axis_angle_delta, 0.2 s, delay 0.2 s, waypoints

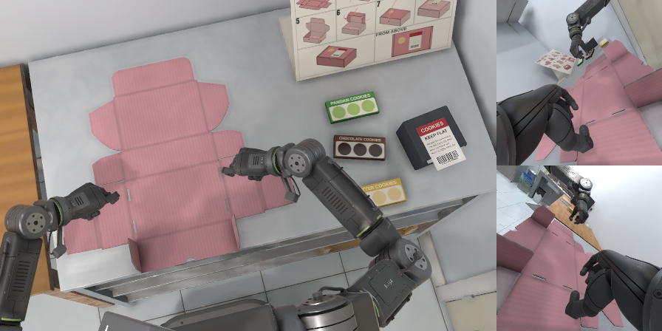R 451 -158 83, 7 23 -97, 33 91 24, 19, tips 14 18 90, 14 61 92, 5 37 62, -8 34 56, -18 33 50. L 451 158 83, 7 -23 -97, -33 91 -24, 18, tips 14 -18 91, 14 -61 91, 5 -37 62, -8 -34 56, -18 -33 50. Base. Camera 83 -88 1402, 28 -7 -96, -23 -97 0

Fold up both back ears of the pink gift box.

right position: 7.8 -3.0 -2.3; rotation: -1.00 0.06 0.05 1.9; gripper: 1.9; thumb: 0.0 -0.1 0.1; index: 0.0 0.0 0.0; middle: 0.0 0.0 0.1; ring: 0.0 0.0 0.0; little: 0.0 0.0 0.0
left position: 7.8 2.9 -2.3; rotation: 1.00 0.00 -0.08 1.4; gripper: 1.8; thumb: 0.0 0.0 0.0; index: 0.0 0.1 0.0; middle: 0.0 0.0 0.1; ring: 0.0 0.0 0.0; little: 0.0 0.0 0.0
base: 0.0 0.1 0.0
